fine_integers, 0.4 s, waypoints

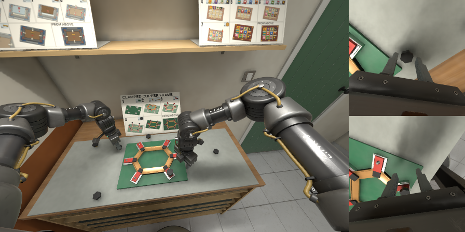R 444 -12 98, 0 0 -100, -68 -74 0, 44. L 547 421 52, -1 0 -100, 68 73 0, 43. Base. Camera 134 9 688, 76 8 -65, 10 -99 0
44440,-1161,9809,29241,-11419,65,4413,54669,42125,5223,-11461,-29188,16,4298,0,0,0

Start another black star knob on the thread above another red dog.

44435,-1175,9801,29243,-11417,63,4413,54801,42021,4896,-11606,-29130,5,4298,1,0,1
